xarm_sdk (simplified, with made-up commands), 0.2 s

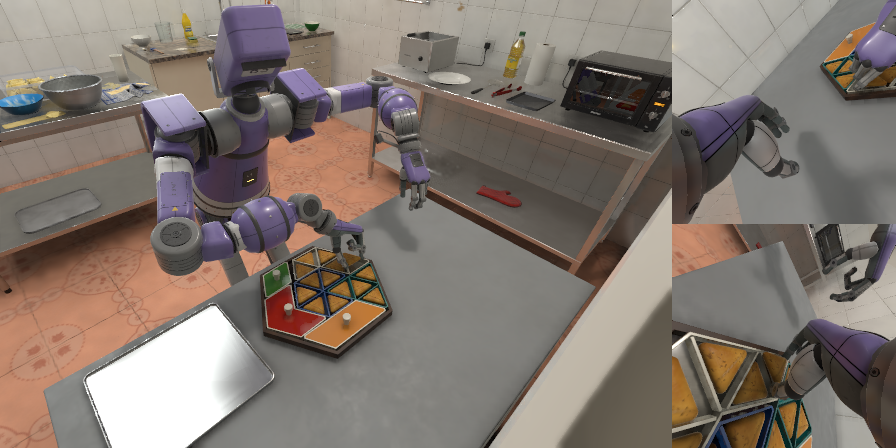R 455 64 920, 45 -2 -89, 4 100 0, 27, tips 15 18 125, 15 76 125, 6 45 66, -10 42 59. L 439 299 1008, 0 0 -100, -94 35 0, 50, tips 15 -15 125, 24 -79 126, 7 -79 125, -10 -40 66. Base. Camera 949 -449 1602, -58 53 -62, 66 75 2
right.set_servo_cartesian([455.0, 63.8, 920.3, 179.9, 26.7, 177.8])
right.set_gripper_position(241)
right.move_thumb(15.5, 18.1, 124.5)
right.move_index(15.4, 76.0, 125.2)
right.move_middle(6.3, 44.5, 66.1)
right.move_ring(-10.1, 41.5, 58.9)
left.set_servo_cartesian([438.6, 299.2, 1007.8, 180.0, -0.2, -110.5])
left.set_gripper_position(440)
left.move_thumb(15.0, -14.5, 124.6)
left.move_index(24.1, -79.3, 125.9)
left.move_middle(6.5, -79.1, 125.5)
left.move_ring(-10.1, -40.0, 65.9)
base.move(0.0, 0.0, 0.0)

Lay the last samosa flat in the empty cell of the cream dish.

right.set_servo_cartesian([455.1, 63.9, 920.5, 179.9, 26.7, 177.9])
right.set_gripper_position(259)
right.move_thumb(15.5, 16.1, 124.5)
right.move_index(15.5, 76.7, 125.4)
right.move_middle(6.3, 44.1, 66.4)
right.move_ring(-10.1, 41.6, 58.8)
left.set_servo_cartesian([438.6, 299.0, 1008.0, 180.0, -0.2, -110.5])
left.set_gripper_position(437)
left.move_thumb(15.1, -14.3, 124.6)
left.move_index(24.1, -79.4, 125.9)
left.move_middle(6.2, -79.0, 125.4)
left.move_ring(-10.1, -39.9, 65.9)
base.move(-0.1, 0.0, 0.0)
